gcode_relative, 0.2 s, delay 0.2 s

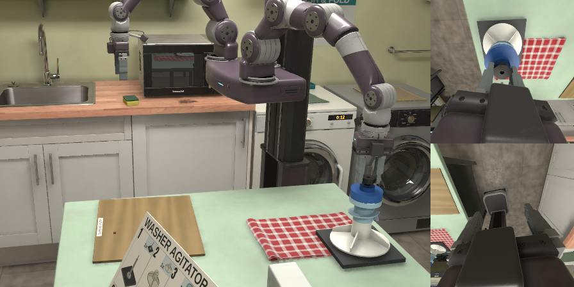R 459 -167 356, 0 -1 -100, 0 -100 1, 94. L -70 652 219, 1 0 -100, 94 -33 1, 36. Base. Camera 734 1714 761, -31 -89 -34, -95 32 2

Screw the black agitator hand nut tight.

T2 G91 G1 X-0.5 Y0.0 Z-0.2 A0.3 B0.1 C-24.2 S0.3
